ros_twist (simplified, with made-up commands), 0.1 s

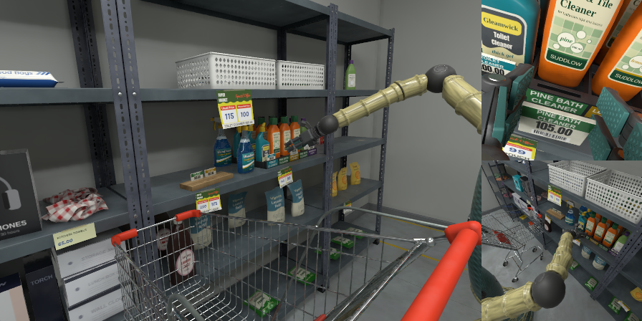R 967 -181 479, 86 6 -50, 6 -100 0, 64. Base. Camera 90 964 709, 73 -65 -21, -67 -74 -4

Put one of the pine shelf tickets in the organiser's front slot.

twist: {linear: {x: 0.159, y: -0.001, z: -0.007}, angular: {x: 0.00, y: 0.00, z: 0.00}}
gripper: {position: 0.054}
cmd_vel: {linear: {x: 0.000, y: 0.000}, angular: {z: 0.00}}
